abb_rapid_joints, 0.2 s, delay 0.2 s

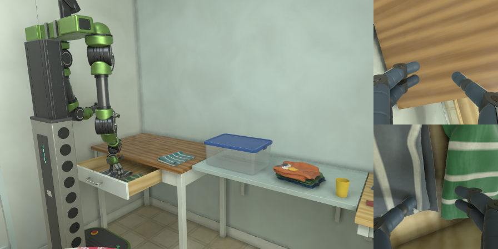R joints -46 -11 76 20 -48 127, 262 -33 695, -2 -29 -96, -5 -96 29, 59, tips 0 -39 145, 12 38 147, -12 38 146. L joints 20 7 93 32 -107 49, 533 321 914, 34 8 -94, -35 -91 -20, 50, tips 0 34 146, 12 -33 147, -12 -33 147. Torso joints 744. Base. Camera -814 -1507 1400, 77 61 -20, 62 -79 -2
T_ROB_R: MoveAbsJ [-45.6,-11.0,75.5,20.2,-48.5,127.3], vmax, fine, tool0;
T_ROB_R: g_MoveTo 59.2;
T_ROB_R: Set_thumb [0.0,-38.8,145.3];
T_ROB_R: Set_index [11.5,37.5,146.6];
T_ROB_R: Set_middle [-11.5,37.6,146.4];
T_ROB_L: MoveAbsJ [20.1,7.1,92.5,32.0,-106.9,48.9], vmax, fine, tool0;
T_ROB_L: g_MoveTo 49.7;
T_ROB_L: Set_thumb [0.0,33.9,145.6];
T_ROB_L: Set_index [11.5,-32.8,146.9];
T_ROB_L: Set_middle [-11.5,-33.0,146.8];
Set_torso [744.2];
Set_base [0.0,0.0,0.0];

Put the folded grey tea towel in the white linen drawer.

T_ROB_R: MoveAbsJ [-42.4,-12.7,76.1,21.4,-48.5,123.2], vmax, fine, tool0;
T_ROB_R: g_MoveTo 59.6;
T_ROB_R: Set_thumb [0.0,-39.1,145.4];
T_ROB_R: Set_index [11.5,37.9,146.6];
T_ROB_R: Set_middle [-11.5,37.7,146.5];
T_ROB_L: g_MoveTo 49.9;
T_ROB_L: Set_thumb [0.0,34.2,145.6];
T_ROB_L: Set_index [11.5,-32.6,147.3];
T_ROB_L: Set_middle [-11.5,-33.4,147.1];
